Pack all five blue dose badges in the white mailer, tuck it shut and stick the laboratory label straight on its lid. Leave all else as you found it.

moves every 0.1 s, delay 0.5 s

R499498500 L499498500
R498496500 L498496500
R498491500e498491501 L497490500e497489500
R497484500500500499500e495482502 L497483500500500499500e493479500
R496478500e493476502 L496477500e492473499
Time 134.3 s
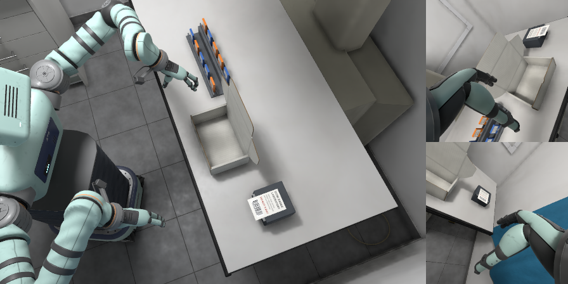C568 R451733282500600500600500494081t513490603i518589604m503590605e393709219 L471732388500600499400500506081t513510603i518411604m503410605e414718450

R496475500e494474503 L496476500e493473498
R498471500e495472505 L499472500e494471496
R500475501e496475504 L500475500e496475496
R501480500e497478503 L500479500e496479497
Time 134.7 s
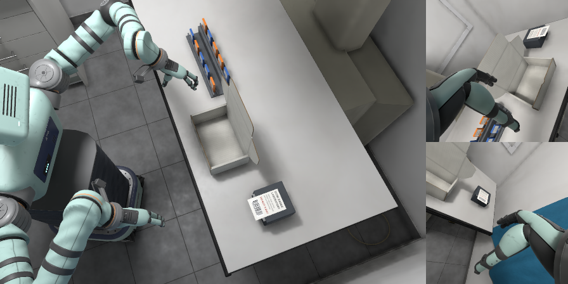C568 R452730282500600500600500494081t513490603i518589604m503590605e393707220 L471729388500600499400500505081t513510603i518411604m503410605e413715450

R501478500e496477503 L500478500e495477497
R499481500e496480503 L499481500e497479498
R498483500e497483502 L498483500e497483498
R499482500e498482502 L499482500e498483498
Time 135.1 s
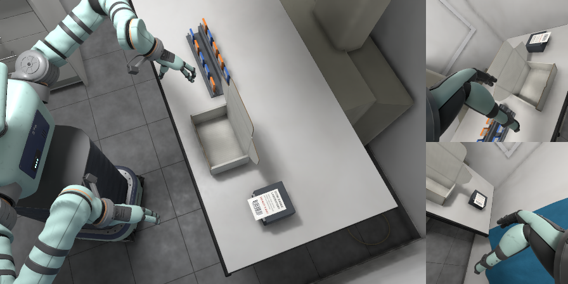C568 R450718282501600500600499494081t513490603i518589604m503590605e389695221 L470718388501600499400501506081t513510603i518411604m503410605e409702449

R499481500e497479502 L500481500e497481497
R499479500e497477503 L499479500e497478497
R499478500e497477503 L499478500e497478497
R499479500e498478503 L499479500e498479497
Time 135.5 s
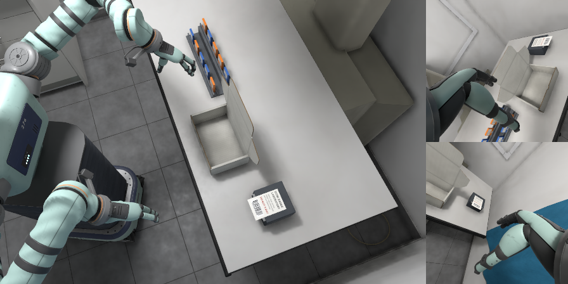C568 R451710282500600500600500494081t513490603i518589604m503590605e387685222 L470710388501600499400501506081t513510603i518411604m503410605e407692448

R500479500e498478503 L500479500e498478497
R500480500e498477503 L500480500e498478497
R500482500e498478502 L500483500e498480498
R500486500500500500500e499481502 L499487500500500500500e498483498
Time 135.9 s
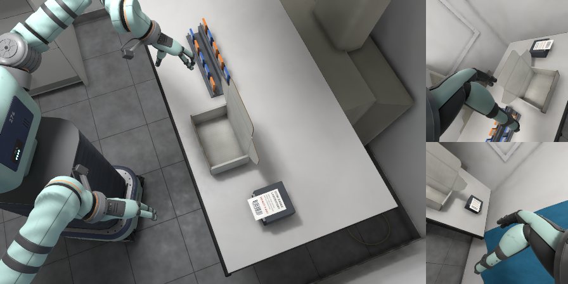C568 R451702282500600500600500494081t513490603i518589604m503590605e385675223 L470701388501600499400501506081t513510603i518411604m503410605e405683447

R500493500e500489502 L499492500e500490498
Le501497498
L500499500
hold
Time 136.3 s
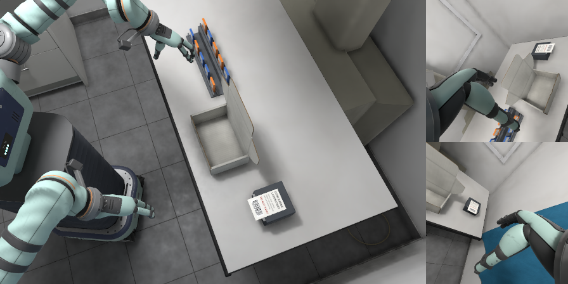C568 R451693282500600500600500494081t513490603i518589604m503590605e384665224 L470692388501600499400501506081t513510603i518411604m503410605e403673446

L499497500500500500500
hold
B502499502
B510497510
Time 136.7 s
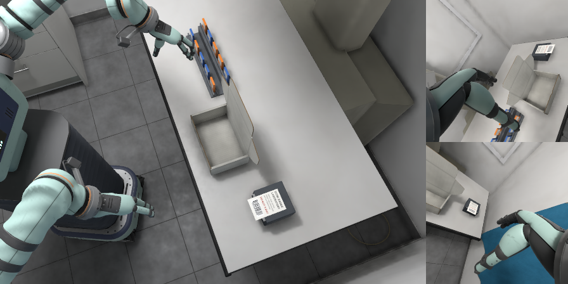C568 R451691282500600500600500494081t513490603i518589604m503590605e383660224 L471690388500600499400500506081t513510603i518411604m503410605e403668446

B521493521
B532489531
B542486541
B550485549
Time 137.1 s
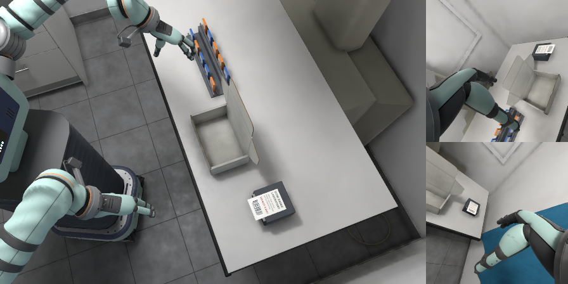C568 R452691282500600500600500494081t513490603i518589604m503590605e383660224 L471690388500600499400500506081t513510603i518411604m503410605e403668446

B555483554
B557482556
B558483557
B556484555
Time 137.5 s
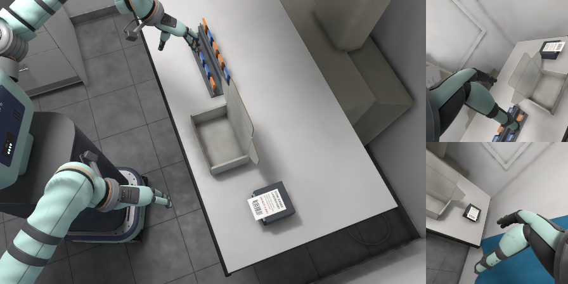C568 R464690287501600500600499501081t513490603i518589604m503590605e398660224 L476690395501600499400501498081t513510603i518411604m503410605e405668446

B551485550
B543486543
B535489535
B525492525
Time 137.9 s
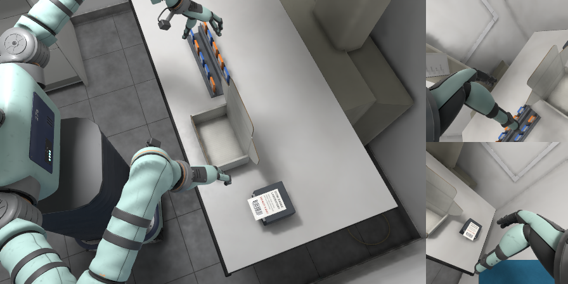C568 R498691300500600500598500518081t513490603i518589604m503590605e439660228 L492691409500600500402500481081t513510603i518411604m503410605e410668448

B513495513
hold
hold
hold
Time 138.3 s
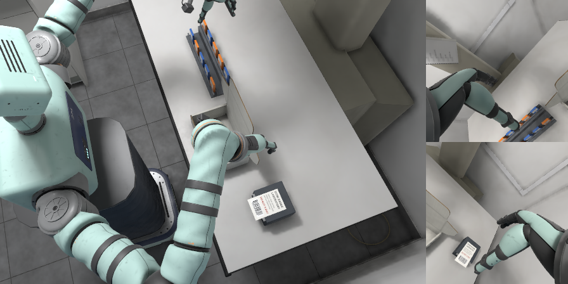C568 R524691318500600500595500532081t513490603i518589604m503590605e477660238 L501691424500600499406500467081t513510603i518411604m503410605e414668452

hold
hold
hold
hold
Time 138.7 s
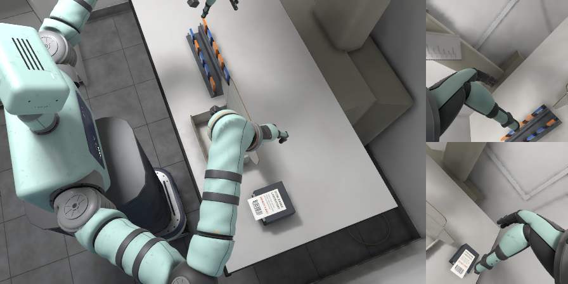C568 R528691323500600500594500535081t513490603i518589604m503590605e489660242 L502690428500600500407500464081t513510603i518411604m503410605e415668453

hold
hold
hold
R499499500
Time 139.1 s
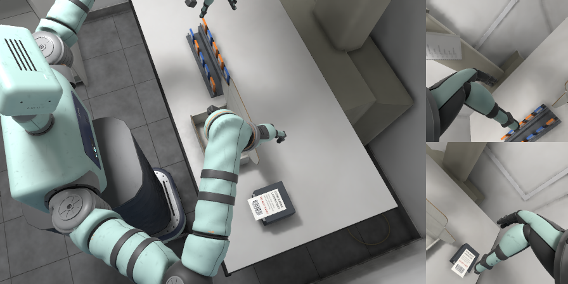C568 R528691323500600500593500535081t513490603i518589604m503590605e489660242 L502690428500600500407500464081t513510603i518411604m503410605e416668452

R498502503501499502500
R495505507504498504500
R490507511507497506500e501504499
R484509515510497509500e501504499
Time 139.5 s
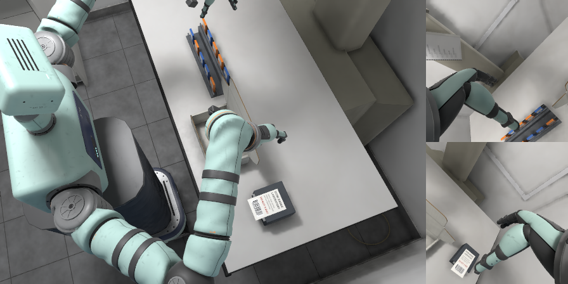C568 R528691323500600500594500535081t513490603i518589604m503590605e489660242 L501690428501600500407500464081t513510603i518411604m503410605e416668453

R478510519513496513500e503508500
R473510523516496517500e503509499
R469509526519497521500e504513498
R466505529523498525500e504515498
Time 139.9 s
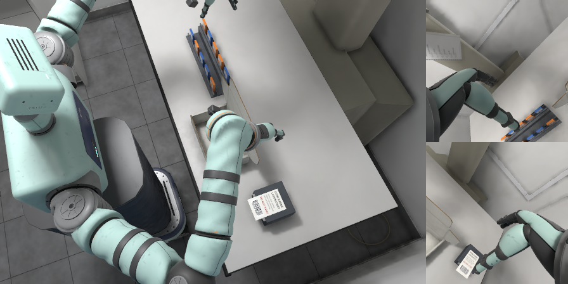C568 R526693325496600504593502537081t513490603i518589604m503590605e489661242 L502690428500600500407500464081t513510603i518411604m503410605e416668452

R463499531526500529500e503515497
R463491530528503533500e503517497
R467482528529507538500e503519496
R474475524530511543500e502520495
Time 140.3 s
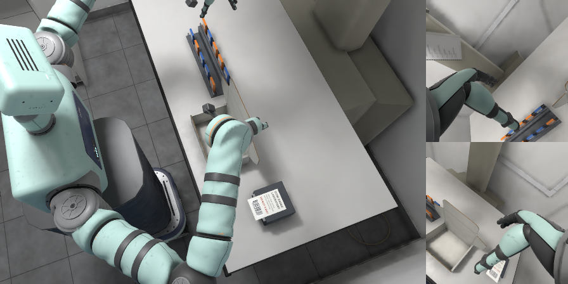C568 R515697335474594523589514544081t513490603i518589604m503590605e490663242 L502690428501600500407500464081t513510603i518411604m503410605e416668453

R484473520529514548500e502523495
R498476515527517551500e503524497
R514478510526521555500e502528496
R531480503524524559500e502530499
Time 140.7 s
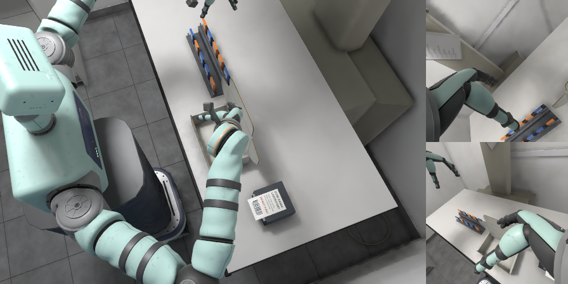C568 R499695349439557554578535552081t513490603i518589604m503590605e491670241 L502690428500600500407500464081t513510603i518411604m503410605e416668453

R545487496523526563500
R555500488521528565500
R559512480519528567500e498531498
R558524473519527569500e497533499
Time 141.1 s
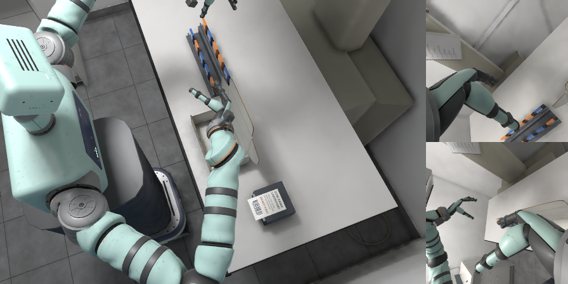C568 R495682358441481578553563556081t513490603i518589604m503590605e492678239 L502690428501600500407500464081t513510603i518411604m503410605e416668453

R551538469519527569500e496532500
R539550467518526567500e495532501
R523557466515524565500e492532498
R508561467513522562500e491529498
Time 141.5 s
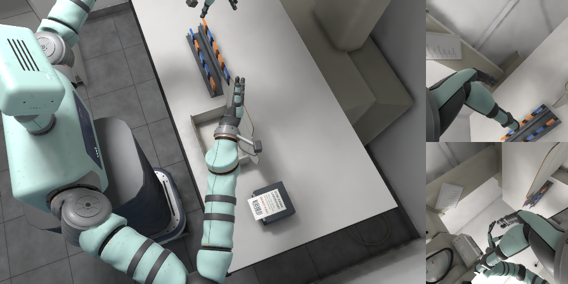C568 R519677356520434572508575566081t513490603i518589604m503590605e492690238 L502690428500600500407500464081t513510603i518411604m503410605e416668453

R494559470511520558500e490526498
R482554474508518553500e490524498
R475546476506516549500e489522498
R471538479504513544500e489520498
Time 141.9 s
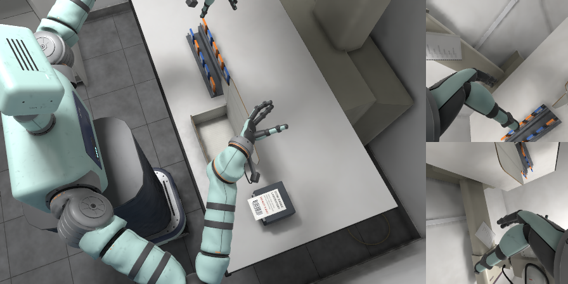C568 R541697341591483537473542587081t513490603i518589604m503590605e490703237 L502690428501600500407500464081t513510603i518411604m503410605e416668453

R469530482503510539500e490517498
R469523484502508534500e491515498
R472516487501506528500e492513499
R476510489501505523500e493510500
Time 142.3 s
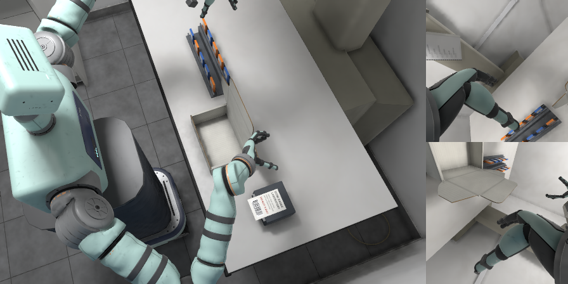C568 R537725328580558513479507598081t513490603i518589604m503590605e485715235 L502690428501600500407500464081t513510603i518411604m503410605e416668453

R481506491500504518500e494508500
R486504494500502512500e496506500
R491502496500501507500e498503500
R496500498e500501501 L499499500
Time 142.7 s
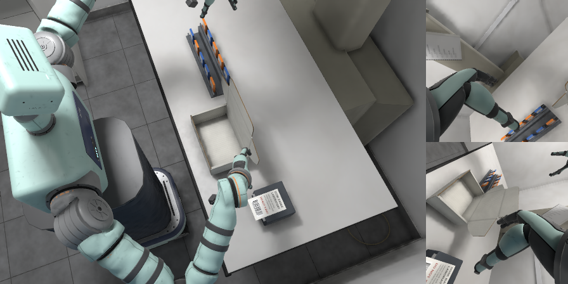C568 R523739320538592507493496600081t513490603i518589604m503590605e480723233 L502690428500600500407500464081t513510603i518411604m503410605e416668452

R499499500500500501500
R499499500
hold
hold
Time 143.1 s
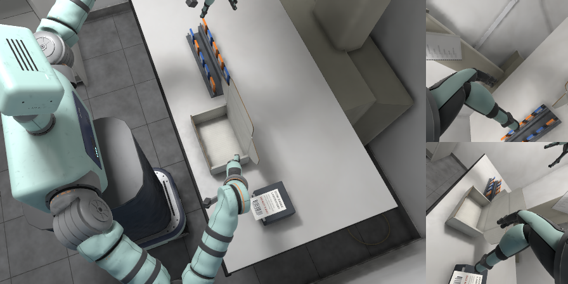C568 R515743316516599506499494600081t513490603i518589604m503590605e477727232 L502690428500600500407500464081t513510603i518411604m503410605e416668453

hold
R499498500
R498497500
R498497499
hold
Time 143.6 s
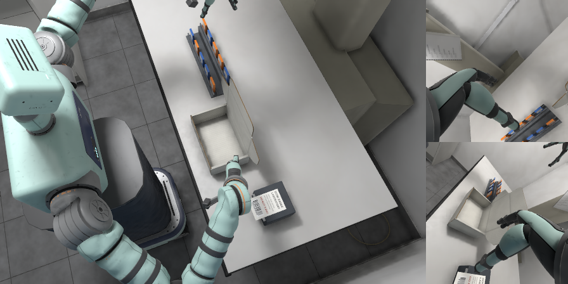C568 R515743316514599506499494600081t513490603i518589604m503590605e477727232 L502690428500600500407500464081t513510603i518411604m503410605e416668452

hold
Rt500501500i500499500m500499500 L499508500t500499500i500501500m500501500
R499499501t500506501i500494501m500493500 L500519501t500494501i500506501m500507500
Rt500511501i500488501m500488500 L500531503t500489501i500512501m500512500
Rt500515501i500486501m500488500 L501541504t500485501i500514501m500512500
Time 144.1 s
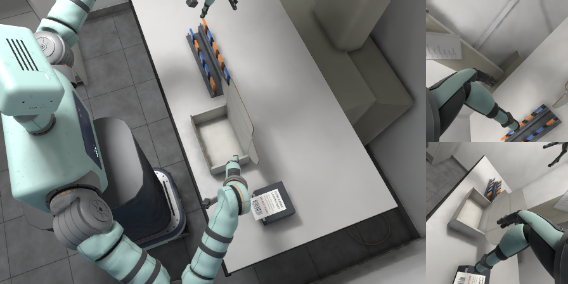C568 R515743316514599506499495600081t513490603i518589604m503590605e477727232 L502690428500600500407500464081t513510603i518411604m503410605e416668453

R499498500t500513500i500488500m500488500 L501545504t500487500i500512500m500512500
Rt500512500i500489500m500488500 L501546504t500488500i500511500m500512500
Rt500512500i500489500m500488500 L501547503t500488500i500511500m500512500
Rt500513500i500488500m500488500 L501547503t500488500i500511500m500512500
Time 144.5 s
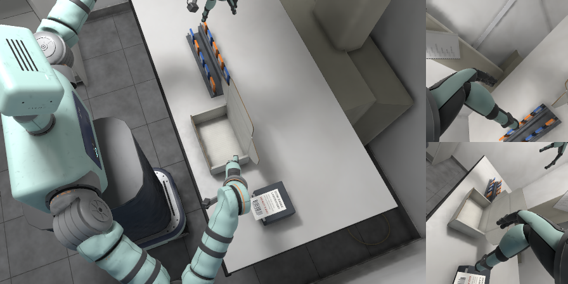C568 R515743316514599506499494600080t513493604i518585605m503586605e477727232 L502696428500600500407500464080t513507604i518415605m503414605e416670453

Rt500504500i500498500m500499500 L501546503t500495500i500502500m500501500
Rt501516497i500491498m500495499 L501546504t501483497i500510498m500505499
Rt500502500i500497500m500496500 L501546504t500499500i500503500m500504500
Rt500502500 L501547504t500493498i500508498m500505499
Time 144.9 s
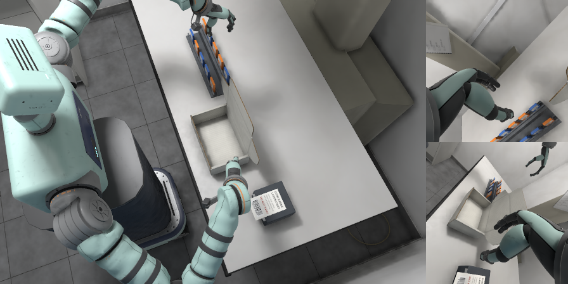C568 R515743316514599506499495600049t513509605i518569606m504571605e477727232 L503717430500600500407500464049t513491605i518431606m503430605e415679455

Rt500501500i500498500m500499500 L501546504t502482494i499514496m500509498
Rt501518495i500488497m500494498 L502546504t500503500i500498500m500501500
Rt500499500i500500499m500499500 L505544504t499507502m500499501
Ri500503501 L508541505
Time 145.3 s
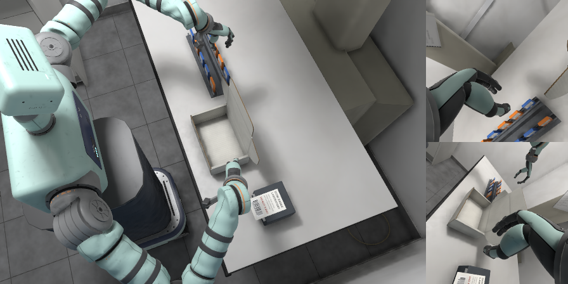C568 R515743316514599506499494600028t513521604i518560605m504563605e477727232 L504739432500600500407500464027t513478604i518440605m504437605e414690456

L510530505
L510518504
L505508502
hold
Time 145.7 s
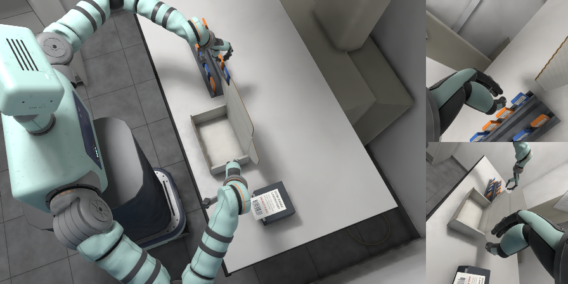C568 R515743316514599506499495600013t513529602i518553604m504558604e477727232 L505760434500600500407500464014t514471602i517447604m504443604e415702455

hold
hold
hold
hold
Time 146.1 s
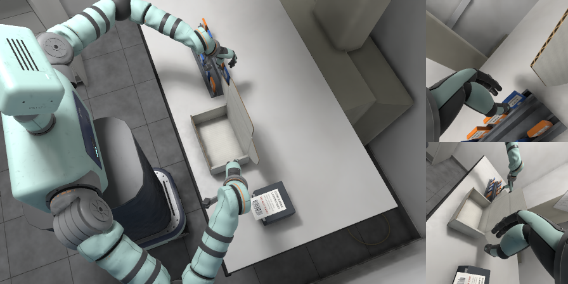C568 R515743316514599506499495600025t513521604i518559606m504559605e477727232 L510772436500600500407500464027t512480605i518440605m503441605e419710451

L499498500
L499497500
hold
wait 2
L499504499t500498500
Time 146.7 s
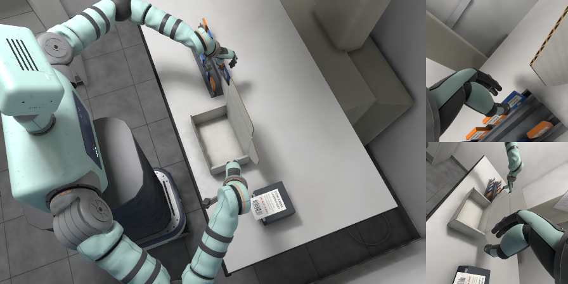C568 R515743316514599506499495600026t513520604i518559606m504559605e477727232 L510772436500600500407500464028t512481605i518440605m503441605e419711451

L498510499t500499500i500502501m500501500
L498514500
L498515499t500496500i500501500m500503500
L498514499t500495500i500506500m500505500
L498512500t500495500i500506500m500505500
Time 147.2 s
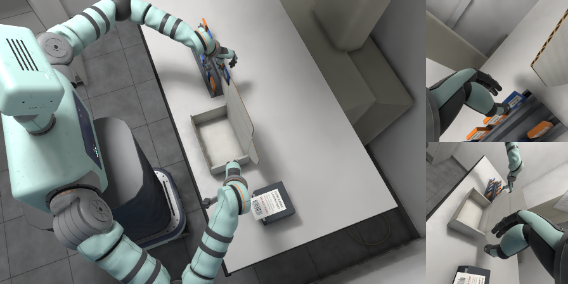C568 R515743316514599506499494600026t513520604i518559606m504559605e477727232 L510772436501600500407500464028t512481605i518440605m503441605e419711451

L499506500t500495500m500505500
Lt500495500i500507500m500505500e504498499
Lt500495500i500507500m500505500
Lt500495500i500507500m500505500
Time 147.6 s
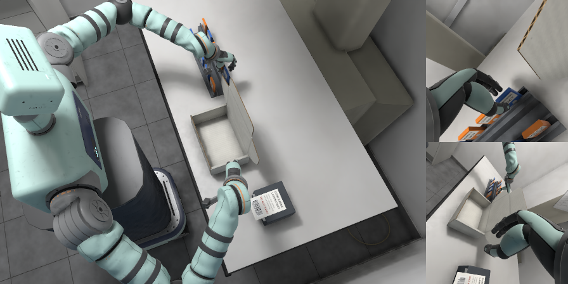C568 R515743316514599506499495600026t513520604i518559606m504559605e477727232 L510778436500600500407500464025t512479605i518442606m504442605e419714450

Lt500495500i500507499m500505500
Lt500500499i500502499m500505500
Lt501494498i500506498m500501499
Lt501487496i499509497m500502498
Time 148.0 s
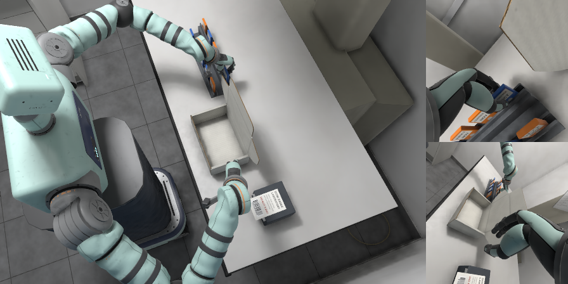C568 R515743316514599506499495600026t513520604i518559606m504559605e477727232 L509782436500600500407500464012t513473605i518448606m504448605e419715449

L498497499t502481493i499513495m500504497
L498488499
L497478499
L488472496
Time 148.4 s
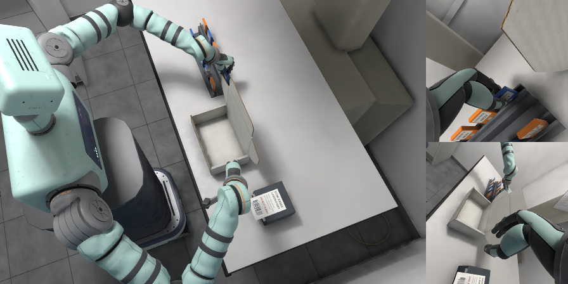C568 R515743316514599506499494600026t513520604i518559606m504559605e477727232 L509782436500600500407500464006t512471605i518453606m503452606e419715449

L477470490500500501500
L468476480499500503500t502484494m501506498
L464485470498500505500
L464493464498500507500
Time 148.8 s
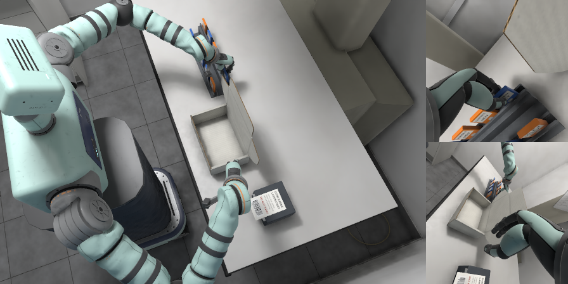C568 R515743316514599506499495600026t513520604i518559606m504559605e477727232 L509780436501600500407500464004t513469605i518453606m503452605e419714450

L467498459497500509500
L478500453496500510500
L490501450496500510500
L503502448496500511500e540503477
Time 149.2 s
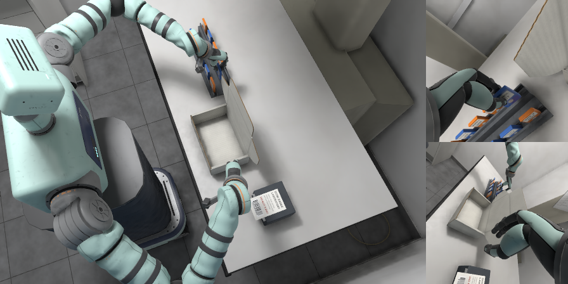C568 R515743316514599506499494600026t513520604i518559606m504559605e477727232 L501769431499600499407499464004t513469604i519453606m503452605e413708454

L512502448496500511500
L515501448496500510500
L516501449496500510500
L516501450496500510500
